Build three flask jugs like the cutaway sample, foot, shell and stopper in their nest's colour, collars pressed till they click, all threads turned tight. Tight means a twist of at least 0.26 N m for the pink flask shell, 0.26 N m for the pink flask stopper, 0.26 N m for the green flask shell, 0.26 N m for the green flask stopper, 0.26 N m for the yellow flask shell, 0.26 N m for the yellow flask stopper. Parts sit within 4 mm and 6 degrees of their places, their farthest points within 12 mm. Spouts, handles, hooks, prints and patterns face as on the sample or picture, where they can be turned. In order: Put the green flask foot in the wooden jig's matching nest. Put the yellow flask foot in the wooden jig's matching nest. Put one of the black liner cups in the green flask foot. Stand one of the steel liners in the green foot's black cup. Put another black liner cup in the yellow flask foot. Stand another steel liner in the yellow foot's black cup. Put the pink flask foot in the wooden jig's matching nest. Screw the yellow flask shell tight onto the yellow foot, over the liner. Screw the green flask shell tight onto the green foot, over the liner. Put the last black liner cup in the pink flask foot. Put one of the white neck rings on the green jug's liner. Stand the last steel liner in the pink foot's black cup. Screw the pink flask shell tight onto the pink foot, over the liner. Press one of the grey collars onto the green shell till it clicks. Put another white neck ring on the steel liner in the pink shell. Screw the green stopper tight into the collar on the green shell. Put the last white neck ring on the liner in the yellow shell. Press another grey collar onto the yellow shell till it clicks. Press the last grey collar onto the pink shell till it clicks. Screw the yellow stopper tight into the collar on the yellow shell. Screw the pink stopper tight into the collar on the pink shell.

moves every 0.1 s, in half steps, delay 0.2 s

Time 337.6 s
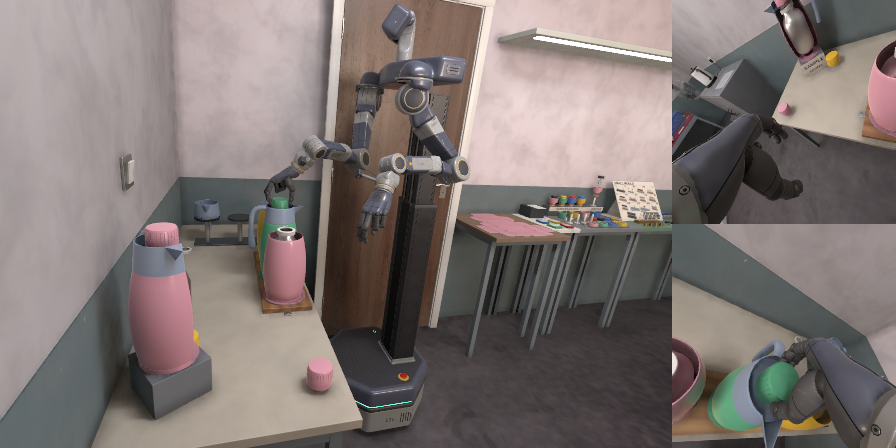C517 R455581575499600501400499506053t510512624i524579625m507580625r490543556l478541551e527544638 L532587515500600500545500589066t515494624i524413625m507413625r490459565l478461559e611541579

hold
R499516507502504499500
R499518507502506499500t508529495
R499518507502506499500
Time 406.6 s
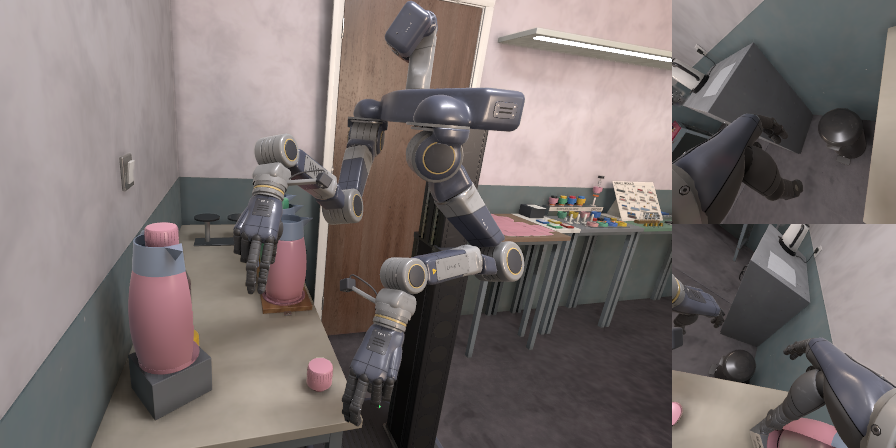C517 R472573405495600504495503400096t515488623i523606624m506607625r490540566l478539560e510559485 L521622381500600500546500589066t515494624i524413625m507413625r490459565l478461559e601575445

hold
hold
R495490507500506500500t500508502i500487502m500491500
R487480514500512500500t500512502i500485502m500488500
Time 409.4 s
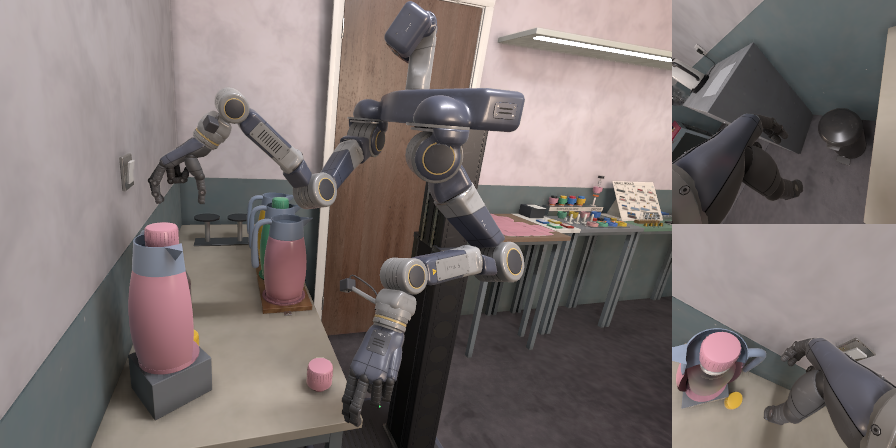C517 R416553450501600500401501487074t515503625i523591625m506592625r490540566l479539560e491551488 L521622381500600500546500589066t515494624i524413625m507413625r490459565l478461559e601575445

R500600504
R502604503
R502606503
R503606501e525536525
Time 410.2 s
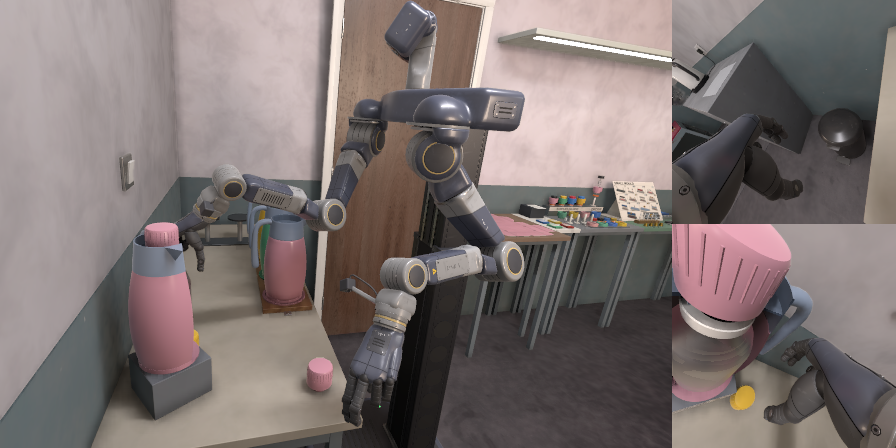C517 R414597451500600500400500491074t515503625i523591625m506592625r490540566l479539560e499570500 L521622381500600500546500589066t515494624i524413625m507413625r490459565l478461559e601575445

R502604503
R501602502
R501590502
R503572501
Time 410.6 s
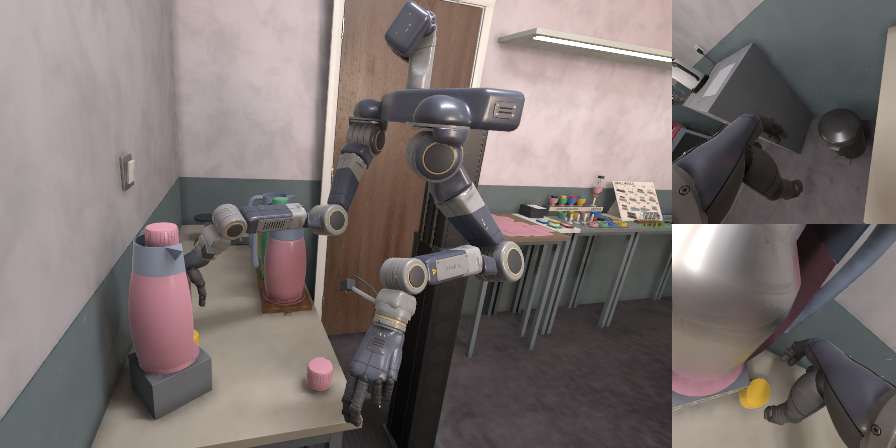C517 R414621452501600500400501491074t515503625i523591625m506592625r490540566l479539560e501575505 L521622381500600500546500589066t515494624i524413625m507413625r490459565l478461559e601575445

R501540502
hold
R502498503
hold
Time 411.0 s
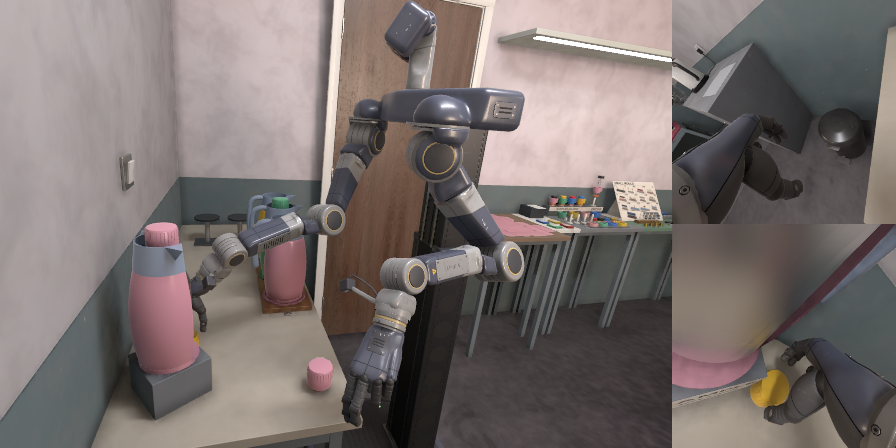C517 R414637451501600500400500491074t515503625i523591625m506592625r490540566l479539560e499575506 L521622381500600500546500589066t515494624i524413625m507413625r490459565l478461559e601575445

hold
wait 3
R500498500
hold
hold
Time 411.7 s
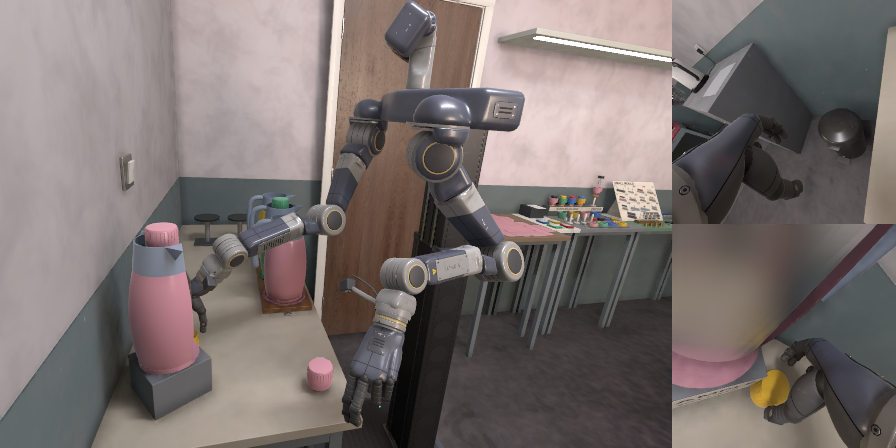C517 R414637452500600500400500491074t515503625i523591625m506592625r490540566l479539560e499575506 L521622381500600500546500589066t515494624i524413625m507413625r490459565l478461559e601575445

hold
R502506508
R504518511
R504528511
R501532506
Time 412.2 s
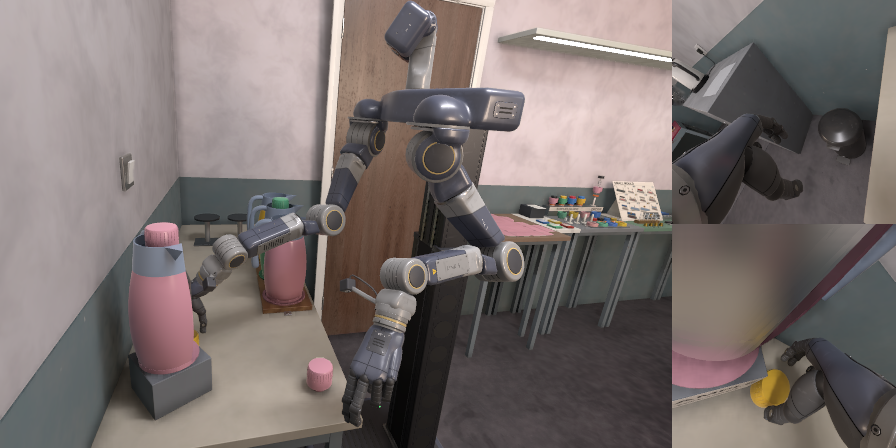C517 R414638452500600500400500491074t515503625i523591625m506592625r490540566l479539560e499575506 L521622381500600500546500589066t515494624i524413625m507413625r490459565l478461559e601575445

R502528503
R501518502
R501510502
hold
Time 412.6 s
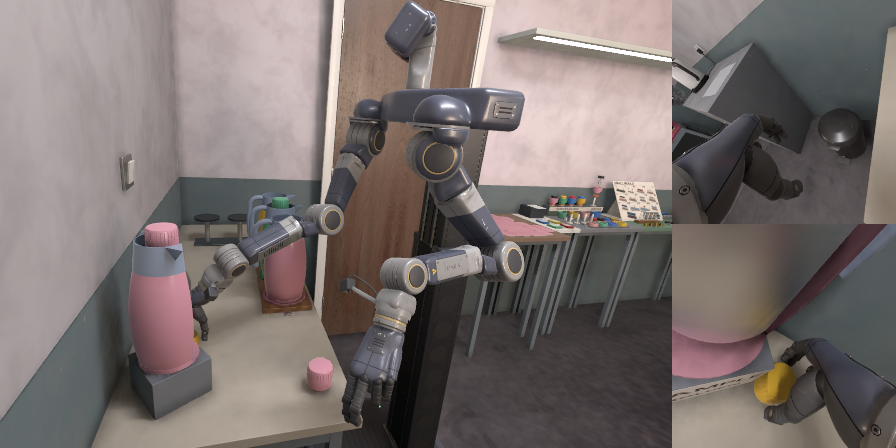C517 R414645453500600500400500491074t515503625i523591625m506592625r490540566l479539560e498575507 L521622381500600500546500589066t515494624i524413625m507413625r490459565l478461559e601575445

hold
Rt500503500i500495500m500496500
Rt500510500i500487500m500488500
Rt500510500i500487500m500488500
Rt500510500i500495500m500490500
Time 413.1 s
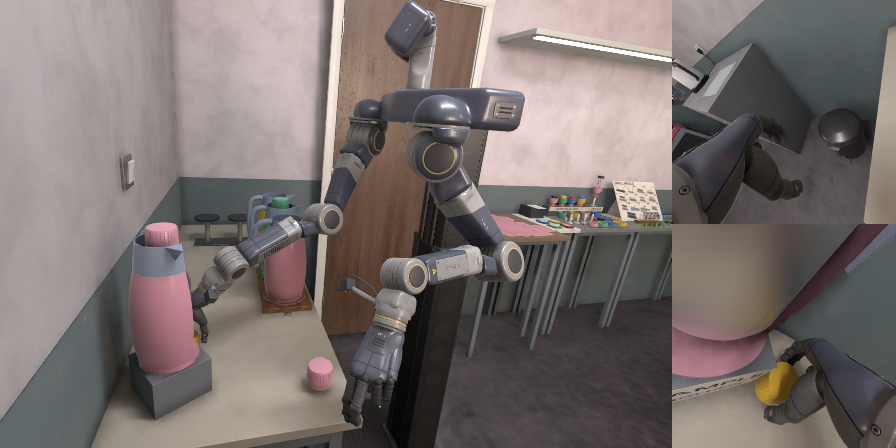C517 R414646453500600500400500491072t515503625i523590625m506591625r490540566l479539560e497575507 L521622381500600500546500589066t515494624i524413625m507413625r490459565l478461559e601575445

Rt500497500m500498500
Rt500510499i500495500m500496499r500500498l500500499
Rt501522497i499488499m500490497r500500497l500500497
Rt502533494i499484498m500486496r500500497
Rt502531494m500486496r500500497l501500497
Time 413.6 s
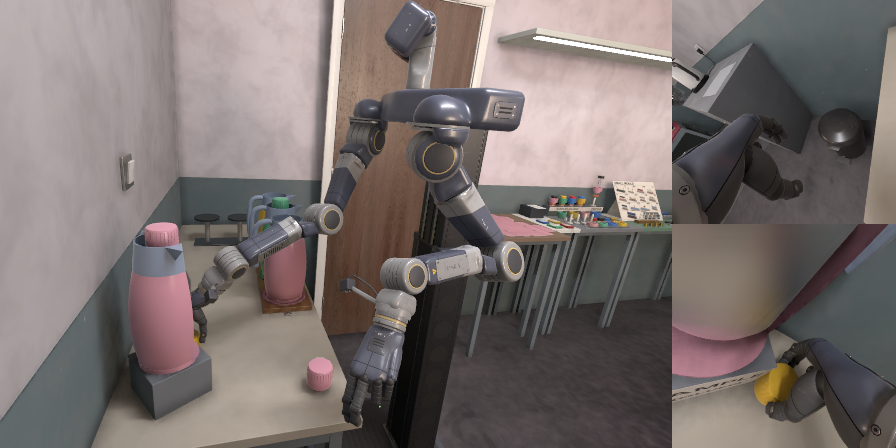C517 R414646453500600500400500491056t515509625i524580625m506580626r490540566l479539560e497575507 L521622381500600500546500589066t515494624i524413625m507413625r490459565l478461559e601575445

Rt502533493i498482497m500483496r500500497l501501497
Rr500500497
Rr500500497l500500498
Rr500500497l500500498
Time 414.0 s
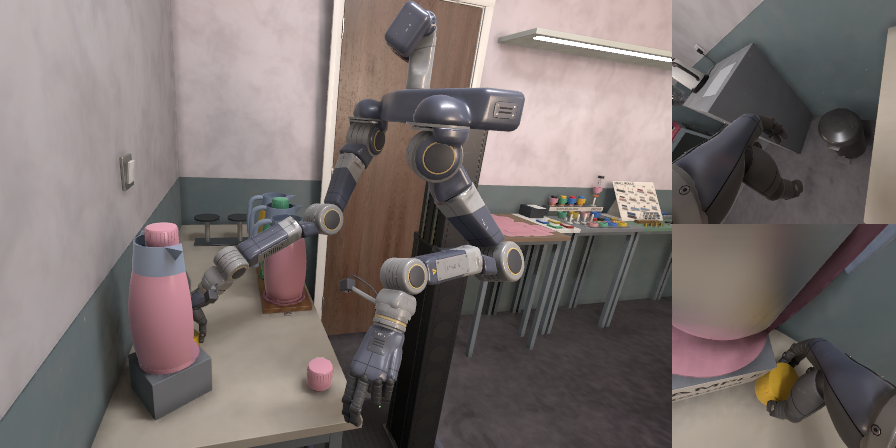C517 R414646453500600500400500491053t515511625i524579625m506580625r490540562l479539556e497575507 L521622381500600500546500589066t515494624i524413625m507413625r490459565l478461559e601575445

hold
R501490502t502531494i498483497m500484496r500501498l500501498
R501480502
R504466503t502529494i499484497m500485496l500501499
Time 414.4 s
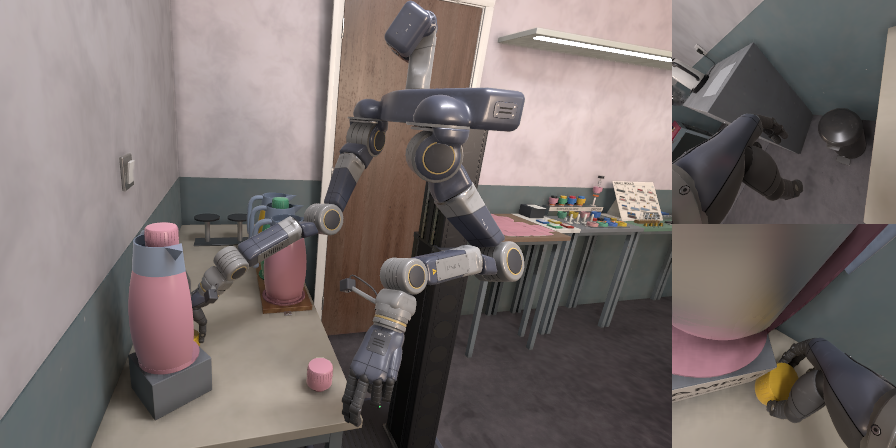C517 R414646453500600500400500491053t515511625i524579625m506579625r490540559l479540553e497575507 L521622381500600500546500589066t515494624i524413625m507413625r490459565l478461559e601575445

R509456504r499501499l500501499
R526460510t502528495
R547472515i498485498m499486497r500501499l500501499
R562486520
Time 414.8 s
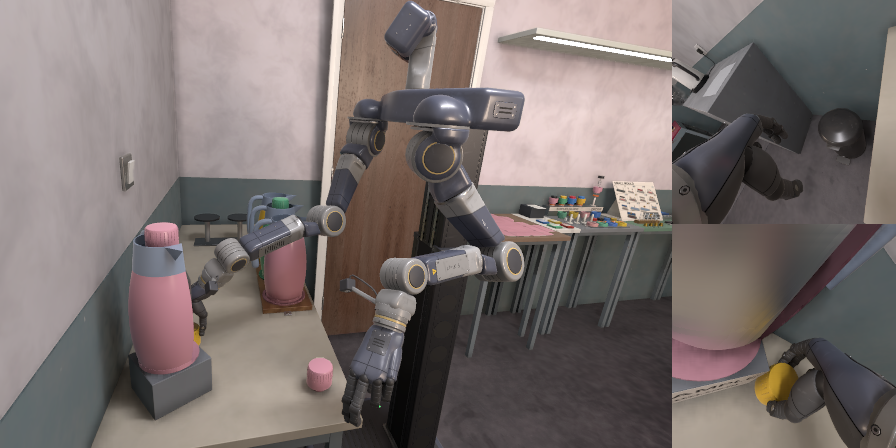C517 R415639453500600500400500491053t515511625i525578625m506579625r490541557l478541552e500576508 L521622381500600500546500589066t515494624i524413625m507413625r490459565l478461559e601575445

R565496521t502527495i498486498r500502499e552530531
R548500516m500487497
R528500509t502526496
R514500504
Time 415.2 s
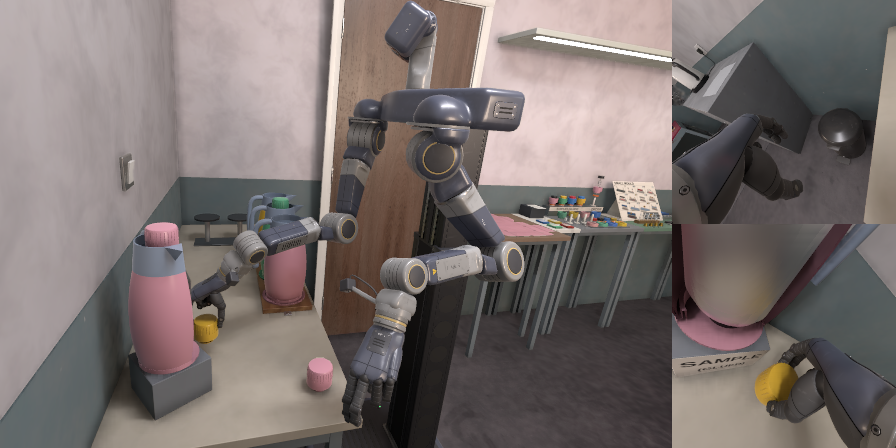C517 R427636456500600500400500491053t515511625i524578626m505579625r490542556l478542551e511583514 L521622381500600500546500589066t515494624i524413625m507413625r490459565l478461559e601575445

R506500503
hold
Rt502528495
hold
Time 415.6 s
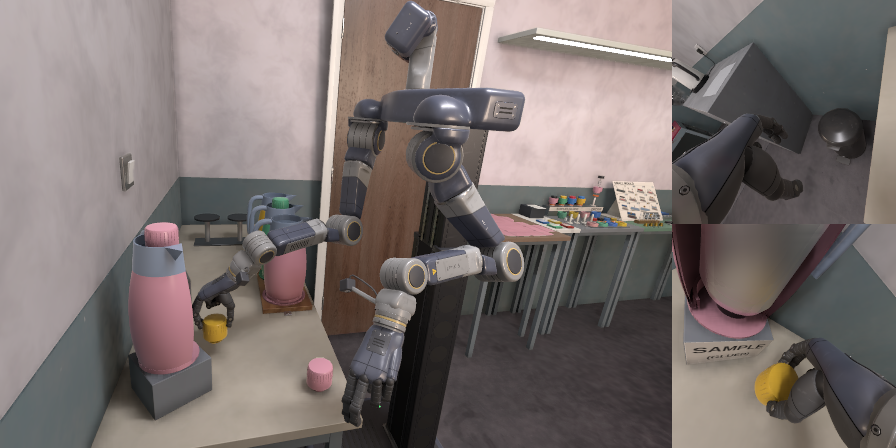C517 R431636457500600500400500491053t515511625i524578626m506579625r490543556l478542551e514585516 L521622381500600500546500589066t515494624i524413625m507413625r490459565l478461559e601575445

hold
R501498502t502529494i498485497m500486496
R501492502e501492497 L501492502e500494500
R501478502e501480497 L501478502e500480500
R501464502e500466500 L501466502e500466500
R501456502e500458500 L502456503e500460500
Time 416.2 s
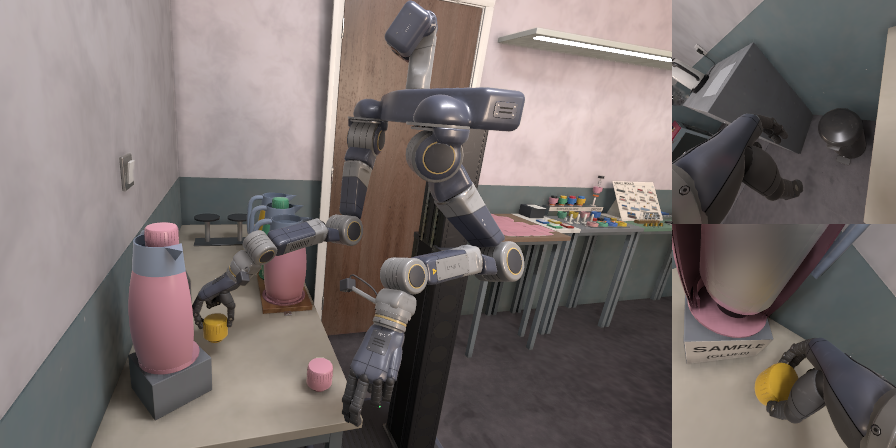C517 R431635458500600500400500491053t515511624i524578625m506579625r490543556l478542551e514584516 L521621381500600500546500589066t515494624i524413625m507413625r490459565l478461559e601575445

R501448502t502528496e500458500 L502446503e497460499
R501450502e500460500 L501450502e497462499
R501458502e500460500 L501458502e499462498
R502460503t502528495i498486498m501488497e500460500 L501462502e500460500
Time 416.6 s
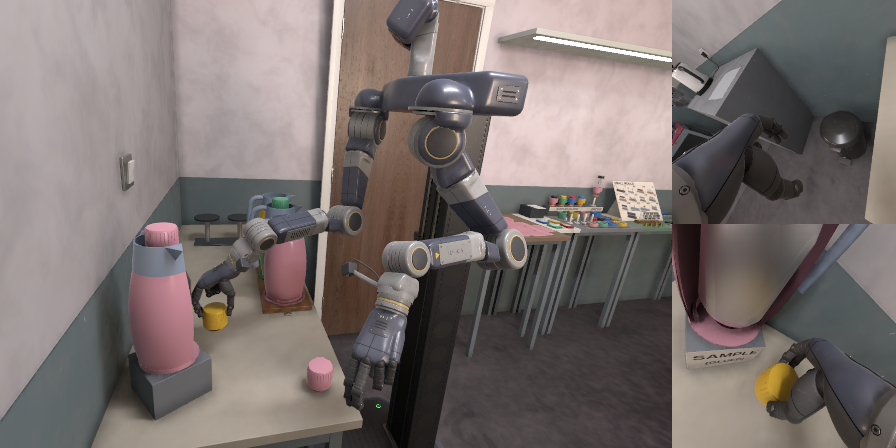C517 R431626457500600500400500491053t515511624i524578625m506579625r490543556l478542551e514576516 L521611381500600500546500589066t515494624i524413625m507413625r490459565l478461559e601567445

R502456503e500458500 L502458503e500460500
R501458502t502530494m500487497e500460500 L502456503e500460500
R501460502t502531494i498484497m500486497e500460500 L502458503e500462500
R501462502t503532494e500460500 L501462502e500462500
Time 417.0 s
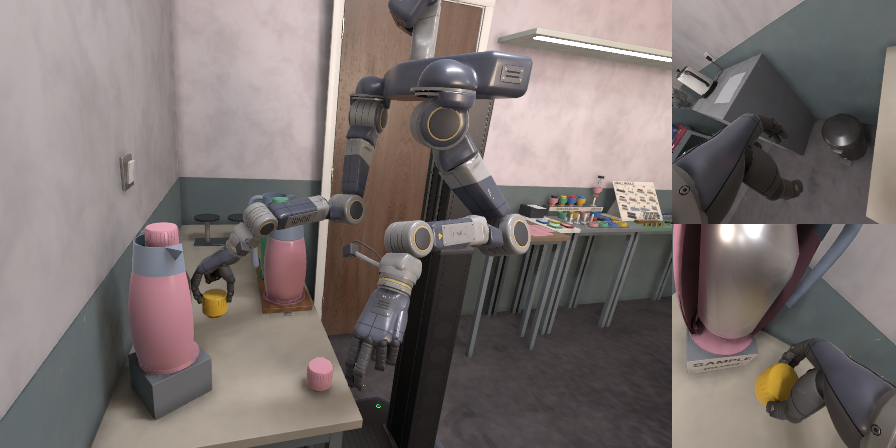C517 R431616457500600500400500491053t515510624i523578625m506579625r490543556l478542551e514567516 L521602381500600500546500589066t515494624i524413625m507413625r490459565l478461559e601558445

R501462502m500485496e500460500 L501462502e500460500
R502460503t502530494e500460500 L501460502e500460500
R502458503e500460500 L502460503e500460500
R502466503e500460500 L502468503e500460500
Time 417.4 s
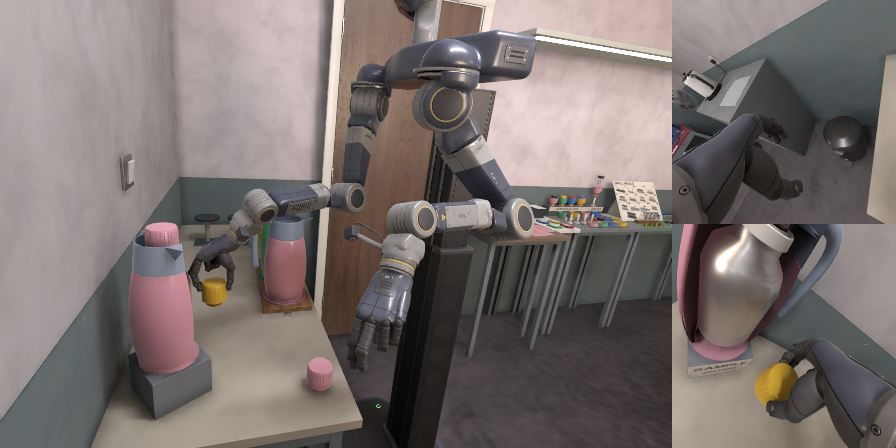C517 R431608457500600500400500491053t516511625i523578625m506579625r490543556l478542551e514558516 L521593381500600500546500589066t515494624i524413625m507413625r490459565l478461559e601549445

R501480502e500468500 L501480502e500468500
Rt501529495m500486497 L501492502e500486500
hold
Ri499485498
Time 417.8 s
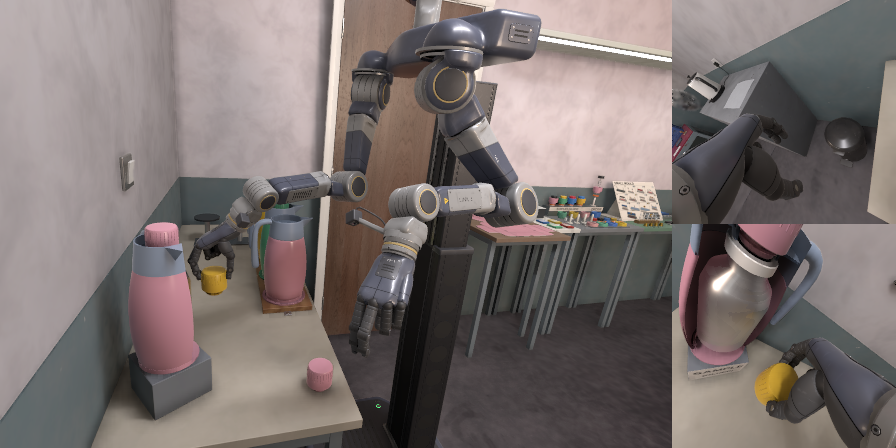C517 R431601457500600500400500491053t516511624i523578625m506579625r490543556l478542551e514550516 L521587381500600500546499589066t515494624i524413625m507413625r490459565l478461559e601540445

hold
Rt501528495
Rt501527495m500487496 B498499500
Rt502526496i498486498m500487497 B491494500
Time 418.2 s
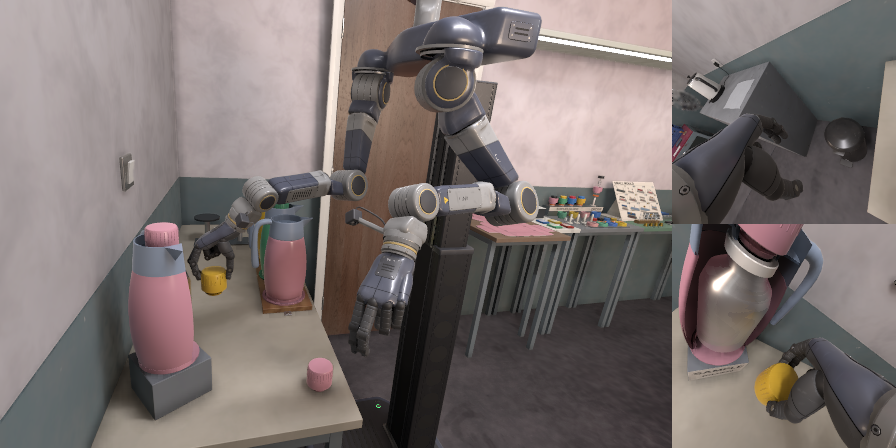C517 R431601457500600500400500491053t515511625i524578626m506579626r490543556l478542551e514550516 L521587381500600500546500589066t515494624i524413625m507413625r490459565l478461559e601540445

B479487500
Rm500488497 B467481500
R511492512 B457475501
B451471501
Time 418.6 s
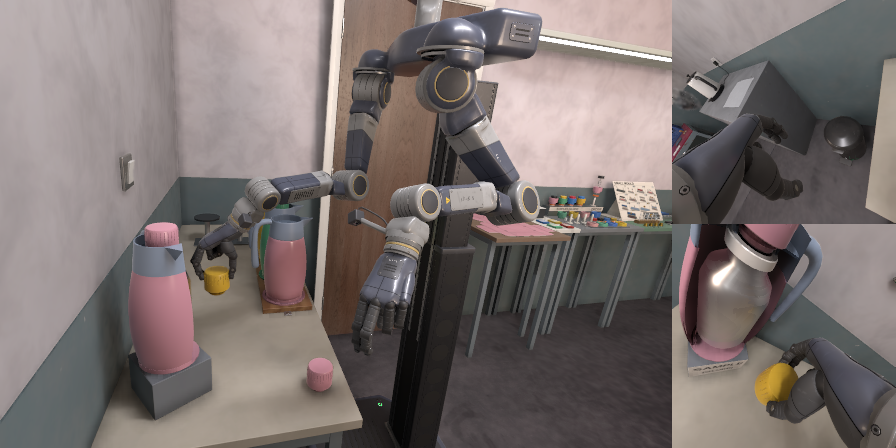C517 R433602460501600500400501491053t516511625i523578626m506579625r490543556l478542551e517550520 L523588384501600501546499589066t515494624i524413625m507413625r490459565l478461559e604540449

Rt501528495i499485497m500487497 B449470500
B450471500
B455473501
B462477501
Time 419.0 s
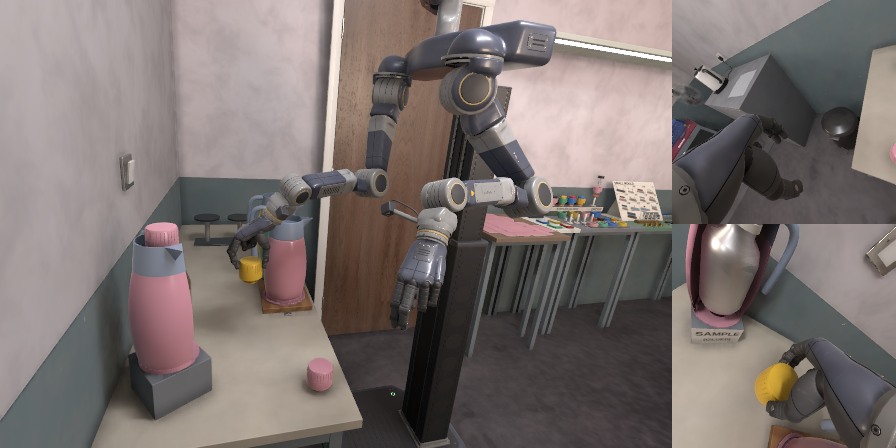C517 R452600479500600500400500490053t516511624i524578626m506579625r490543556l478542551e534550537 L542586403500600500545500589066t515494624i524413625m507413625r490459565l478461559e622540466

B472483500
B483490500
hold
hold
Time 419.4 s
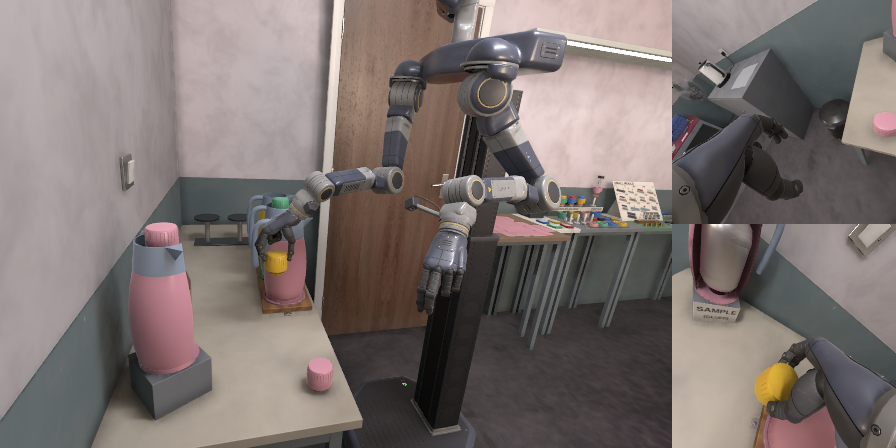C517 R466600493500600499400500490053t515511624i524578625m506579625r490543556l478542551e548550551 L556586417500600500545500589066t515494624i524413625m507413625r490459565l478461559e635540481

hold
hold
hold
hold
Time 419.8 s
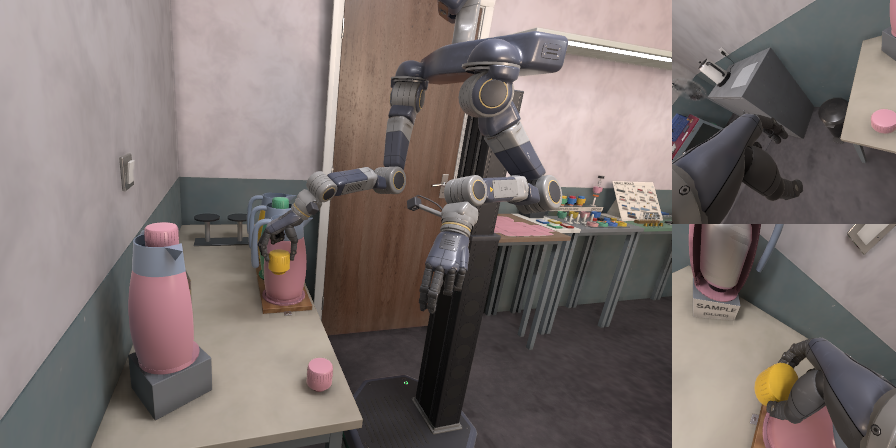C517 R466601493500600500400500490053t515511624i524578625m506579625r490543556l478542551e549550552 L556587417500600500545500589066t515494624i524413625m507413625r490459565l478461559e636540482

hold
hold
hold
R498486505500498500500t503528495i498485497
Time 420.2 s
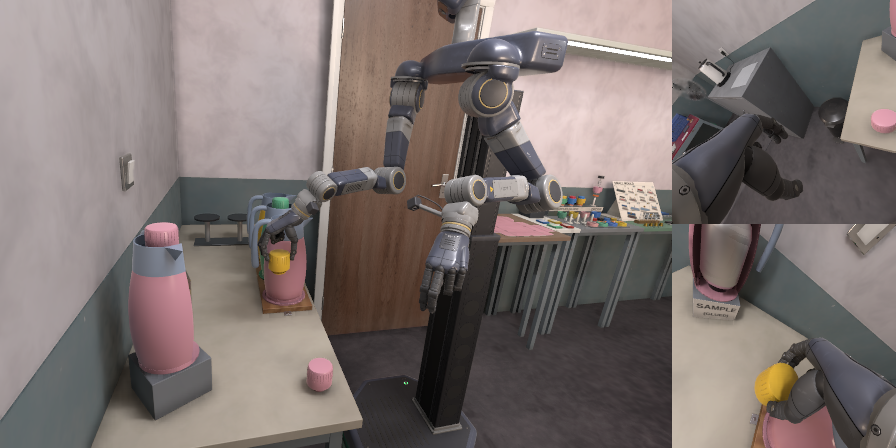C517 R467601494500600500400500490053t515511624i524578625m506579625r490543556l478542551e549550552 L557586418500600500545500589066t515494624i524413625m507413625r490459565l478461559e637540482

R498468513500494500500
R499440523499490498500
R498416533501486497500
R496406537501484497500t502529495
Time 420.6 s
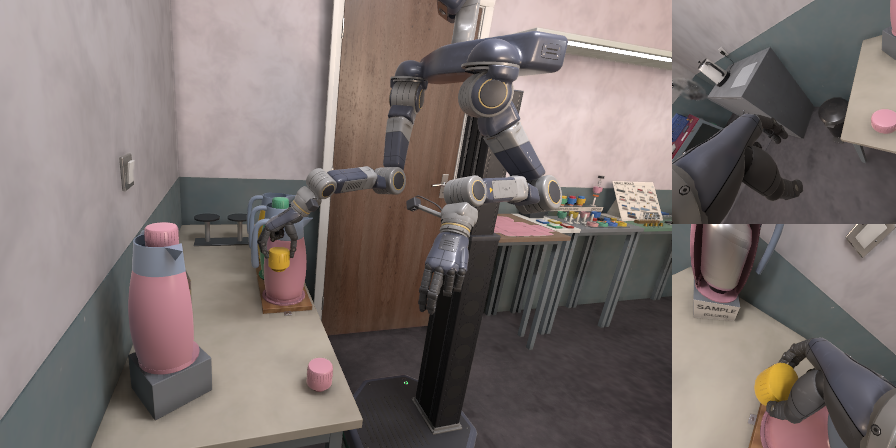C517 R466598494500600500401500488053t516511624i524578625m506579625r490543556l478542551e549550553 L557587417500600500545499589066t515494624i524413625m507413625r490459565l478461559e636540482

R492404539501482497500
R491408542501482497500
R490418547501482497500
R488432557501482497500
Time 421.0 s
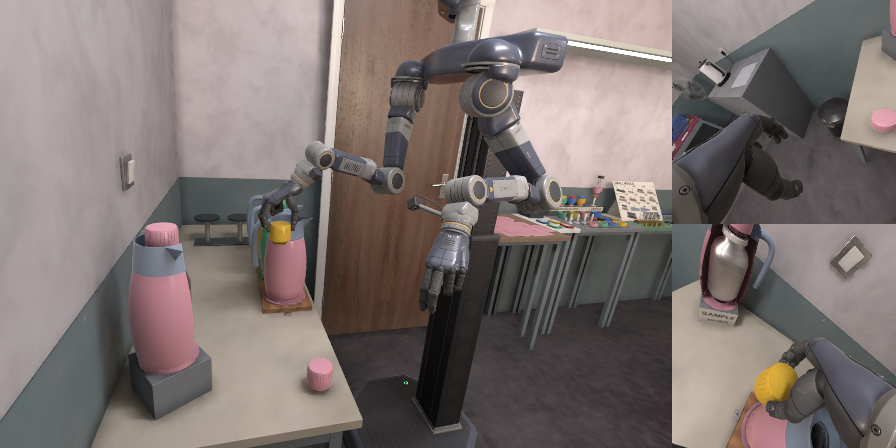C517 R465578502502600500403502476053t516511625i524578625m506579625r490543556l478542551e548551554 L557587418500600500545500589066t515494624i524413625m507413625r490459565l478461559e636540482

R490442568501482497500
R489456578501482497500
R484470585501484497500
R481482593501484497500
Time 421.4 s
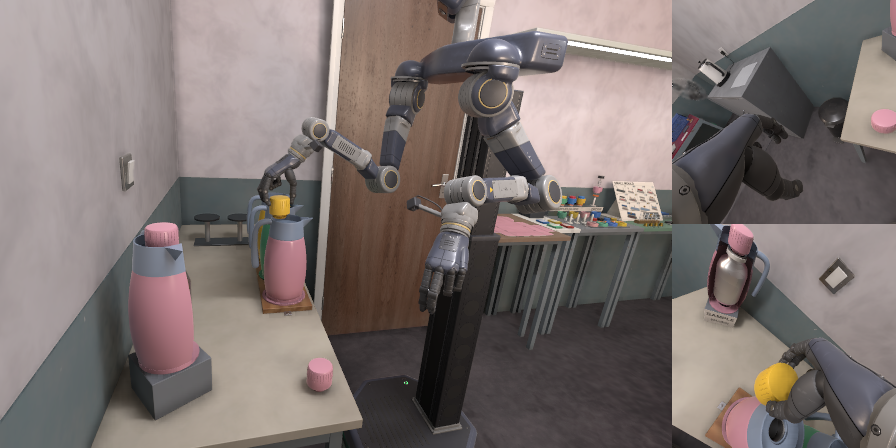C517 R463563514504600501407504463053t516511625i524578625m506579625r490543556l478542551e544550554 L557587417500600500545500589066t515494624i524413625m507413625r490459565l478461559e636540482

R481492600501482497500e480498514
R481498605501482497500
R481498605502482499500
R481498605502482499500
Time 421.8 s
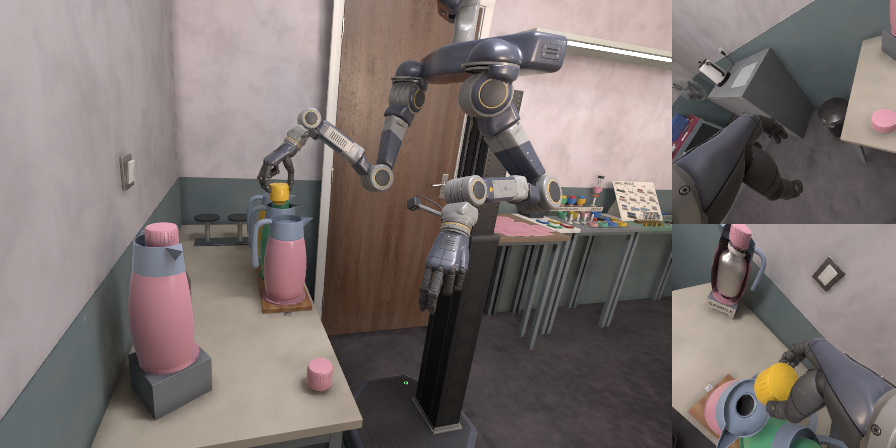C517 R459558534506600502413506452053t516511625i524578625m506579625r490543556l478542551e539549557 L557587418500600500545500589066t515494624i524413625m507413625r490459565l478461559e636540482

R481500605502482499500
R481500605502482499500
R483500604503484496500
R482498602503484496500
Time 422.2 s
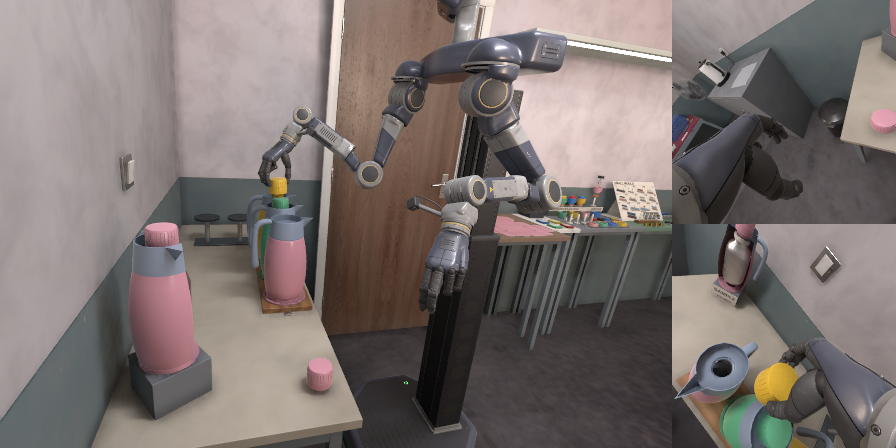C517 R454558557506600504420507440053t516511625i524578625m506579625r490543556l478542551e532548562 L557587418500600500545500589066t515494624i524413625m507413625r490459565l478461559e636540482

R480500603502482499500
R481504605502482499500e448474538
R483506604502482499500e451472544
R483512601503482501500e456472552
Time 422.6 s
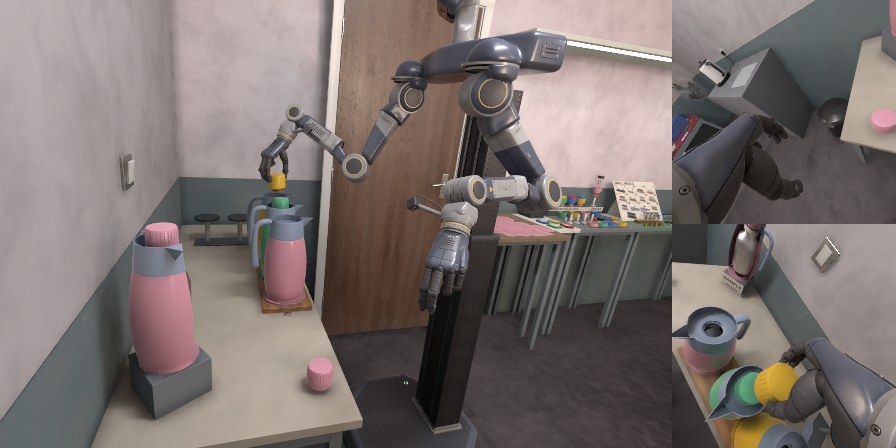C517 R450558580507600506429509430053t516511625i524578625m506579625r490543556l478542551e521544570 L557587418500600500545500589066t515494624i524413625m507413625r490459565l478461559e636540482

R482518599503482501500
R482524595503484498500
R484530585503486498500
R490542556503490501500t501529495m501486497
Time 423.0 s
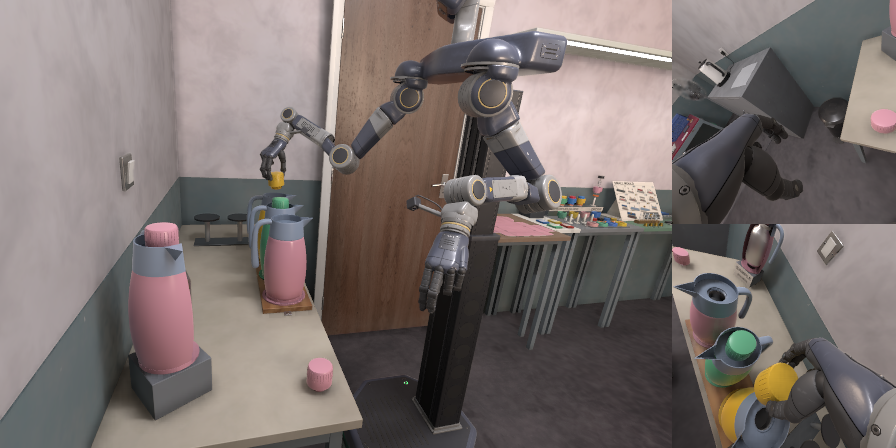C517 R446562603507599508440511421053t516511625i524578625m506579625r490543556l478542551e511537581 L557587418500600500545500589066t515494624i524413625m507413625r490459565l478461559e636540482

R499550526
R503542505
R503526498 L503500498
R503514498
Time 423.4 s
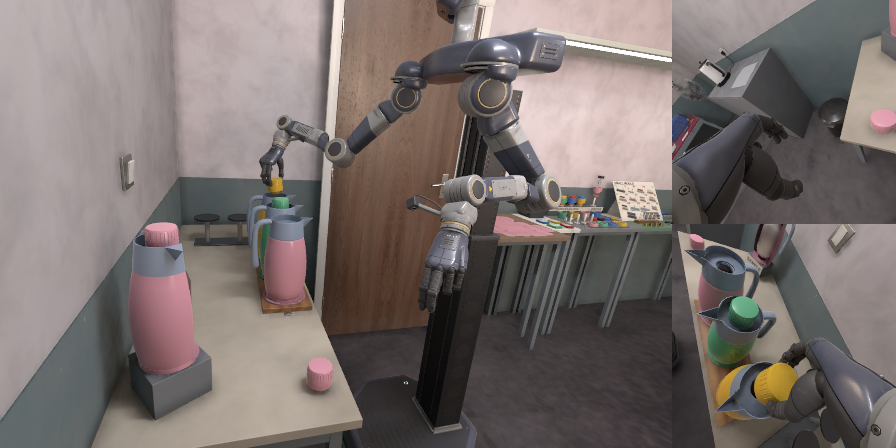C517 R443571616508599510446512417053t516510624i524578625m507579626r490543556l478542551e508534590 L557586418500600500545500589066t515494624i524413625m507413625r490459565l478461559e636540482

hold
hold
hold
R502498499500498500500
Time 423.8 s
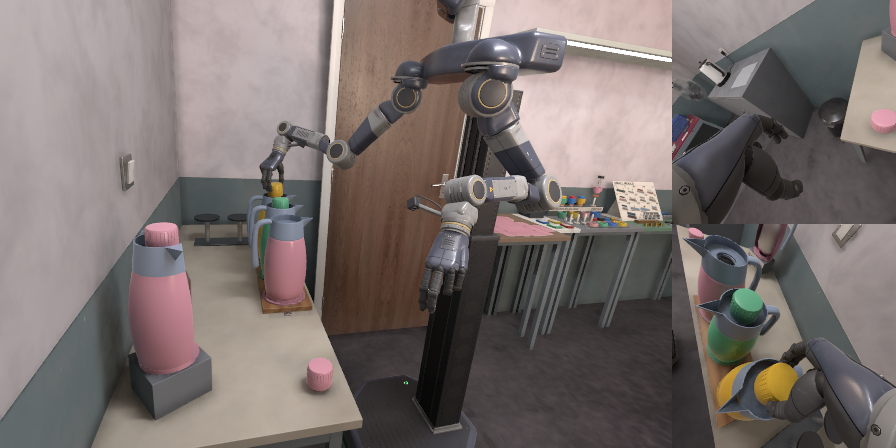C517 R443575616507599510446513417053t515511624i524578625m507579626r490543556l478542551e510535590 L557587418500600500545500589066t515494624i524413625m507413625r490459565l478461559e636540482

R502500499
R503506501
R504512503503500501500
R503512501504500500500
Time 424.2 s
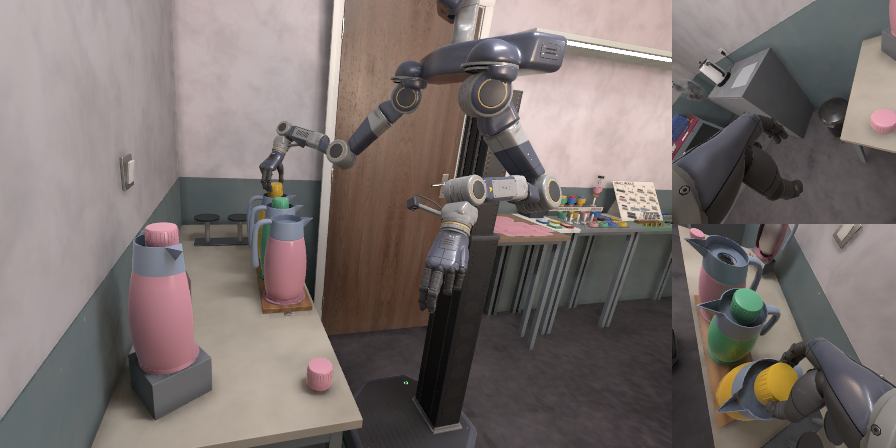C517 R443575616507599510446513417053t515511624i524578625m507579626r490543556l478542551e509535590 L557587418500600500545500589066t515494624i524413625m507413625r490459565l478461559e636540482

R501508497503500498500
R500504496t502528495m499487496
R499502494
R499500494498500501500
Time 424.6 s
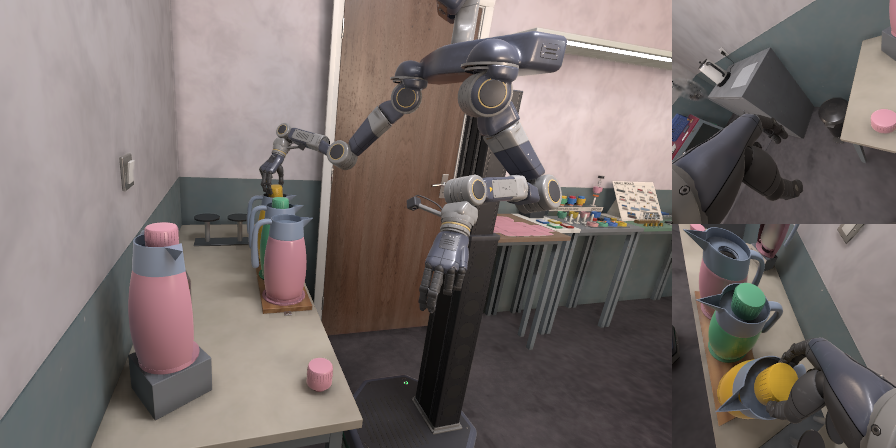C517 R443578616508599512446515417053t516510624i524578625m507579626r490543556l478542551e510536590 L557587418500600500545500589066t515494624i524413625m507413625r490459565l478461559e636540482

R500500496497500502500
R504500503491500508500t502530495m500487497
R509500509484500512500
R510500510483500510500
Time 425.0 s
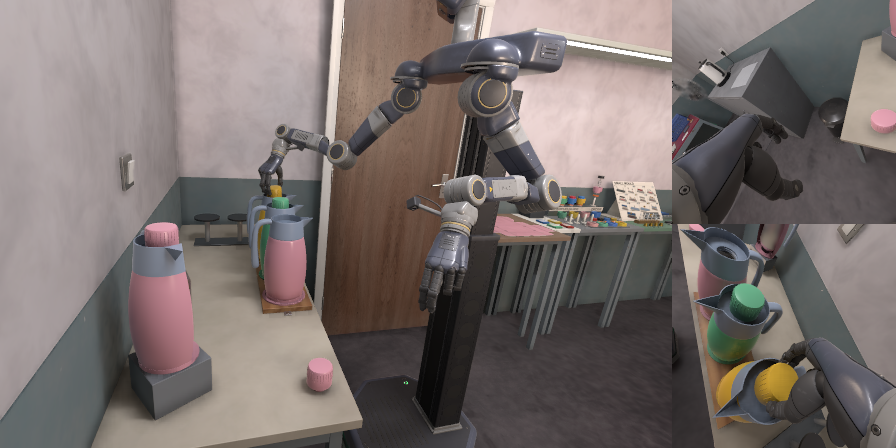C517 R442578615508599511446514417053t516510624i524578625m506579625r490543556l478542551e510536590 L557587418500600500545500589066t515494624i524413625m507413625r490459565l478461559e636540482

R508502509488500507500
R505504504493500504500
R503506501
R503504501
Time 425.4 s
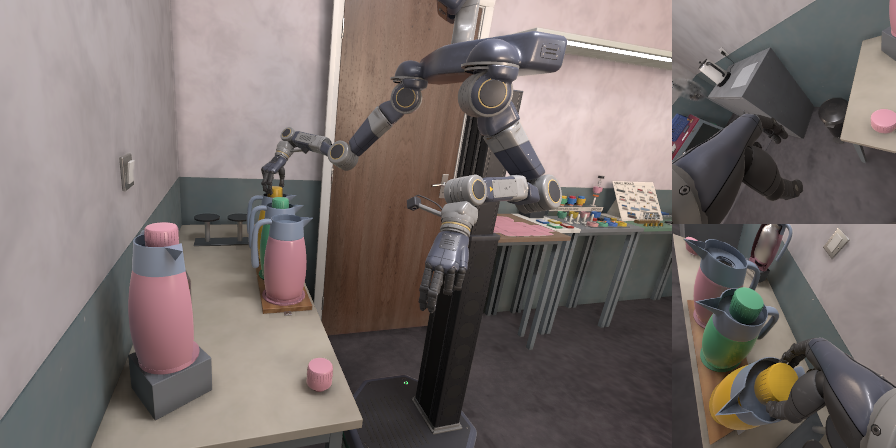C517 R443579617501600500446501416053t516510625i524578625m506579625r490543556l478542551e511536592 L557586418500600500545500589066t515494624i524413625m507413625r490459565l478461559e636540482

hold
hold
hold
R501504502500520500500
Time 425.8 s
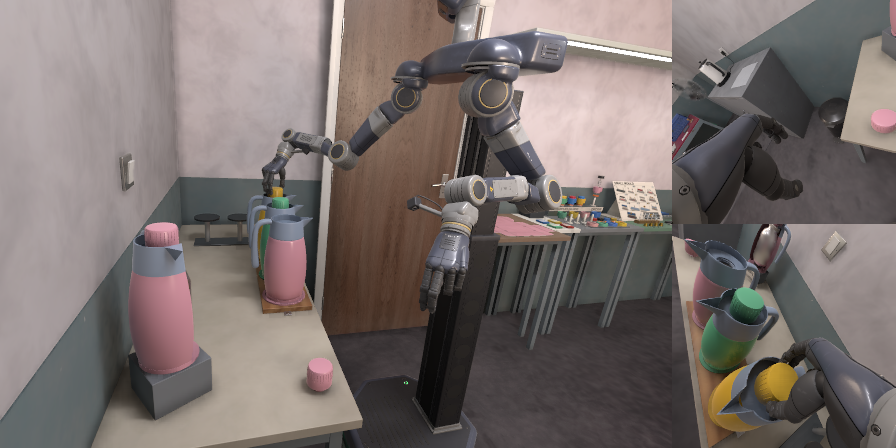C517 R444579617500600499446499416053t516510625i524578625m506579625r490543556l478542551e511536592 L557587418500600500545500589066t515494624i524413625m507413625r490459565l478461559e636540482

R501504502500542500500
R502504499500568500500e535534448
R500504500500588500500
R501506502500596500500
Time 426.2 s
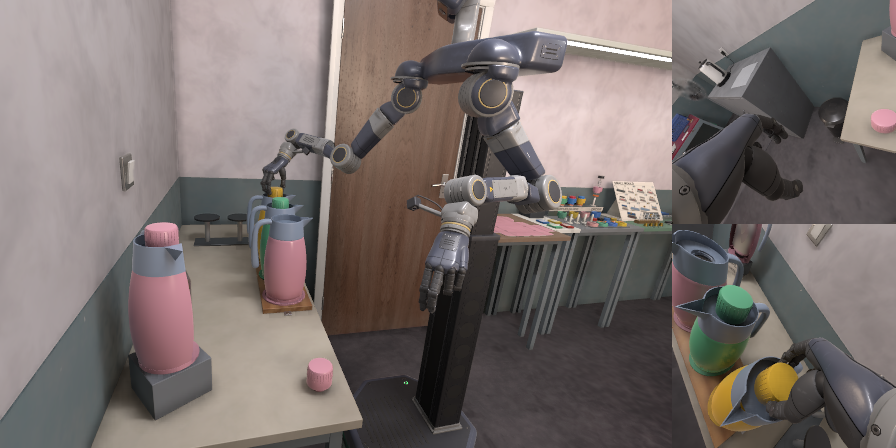C517 R443579617500600500429499430053t516510624i524578625m506579625r490543556l478542551e513539589 L557587418500600500545500589066t515494624i524413625m507413625r490459565l478461559e636540482

R502506503500598500500
R502506503500600500500
R502506503500600500500e542516449
R502506503502598499500
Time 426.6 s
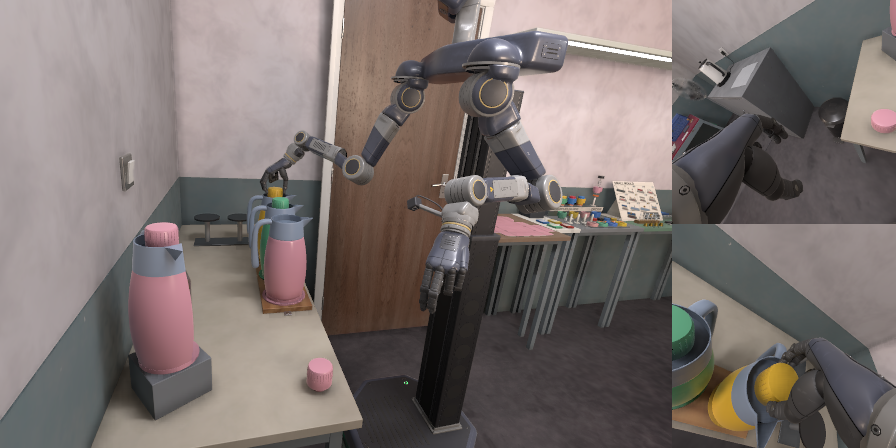C517 R443580617500600500400500494053t515510624i524578625m506579625r490543556l478542551e525547576 L557587418500600500545500589066t515494624i524413625m507413625r490459565l478461559e636540482

R502506503502598499500
R502506503500598500500
R502506503500594500500
R501504502502578499500
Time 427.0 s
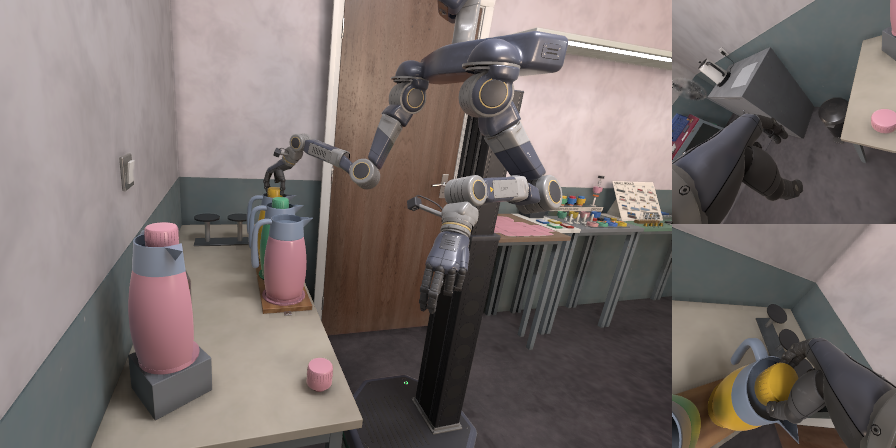C517 R443580617500600500422500563053t515510624i524578625m506579625r490543556l478542551e530548566 L557587417500600500545500589066t515494624i524413625m507413625r490459565l478461559e636540482

R501504502502556499500
R501504502500528500500
R501504502500510500500
R504504503
